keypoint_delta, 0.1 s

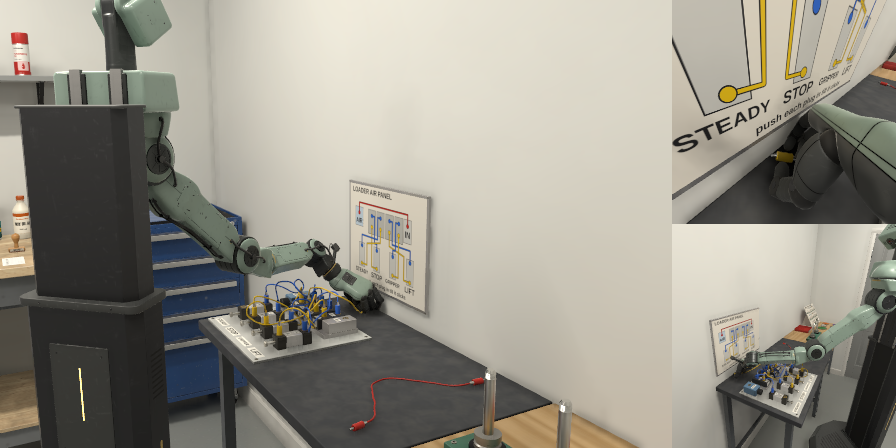R 98 660 1981, 28 87 40, 82 0 -57, 12, tips 22 34 128, 23 79 130, 8 52 84, -14 50 73. Base. Camera 651, 0 19 98, 100 0 0

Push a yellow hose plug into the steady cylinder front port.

R500500500t500499500i500500500m500500505r500499505 B500500500
